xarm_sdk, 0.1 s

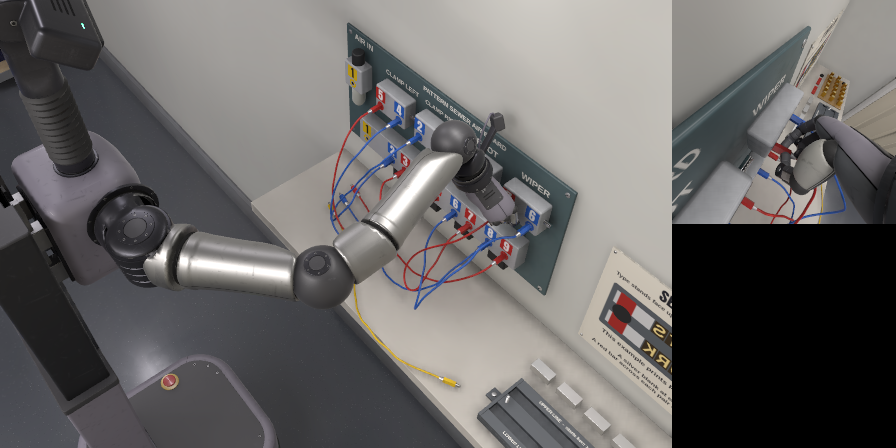R 601 -389 268, 41 28 -87, -1 -95 -31, 0, tips 9 36 89, 14 53 94, 6 38 52, -9 37 46. Base. Camera -102 -914 1269, 36 52 -77, 80 -60 -4
arm.set_servo_cartesian([601.4, -389.3, 267.6, -160.3, -23.0, -8.4])
arm.set_gripper_position(0)
arm.move_thumb(9.1, 36.5, 88.6)
arm.move_index(14.4, 53.0, 93.5)
arm.move_middle(5.7, 37.6, 52.5)
arm.move_ring(-8.7, 36.7, 46.3)
base.move(0.0, 0.0, 0.0)

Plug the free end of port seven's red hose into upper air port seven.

arm.set_servo_cartesian([608.6, -384.9, 268.4, -169.3, -24.8, -3.7])
arm.move_thumb(19.8, 58.4, 67.6)
arm.move_index(23.4, 19.5, 63.1)
arm.move_middle(5.7, 37.6, 52.6)
arm.move_ring(-8.8, 36.7, 46.2)
base.move(-0.1, 0.0, 0.0)
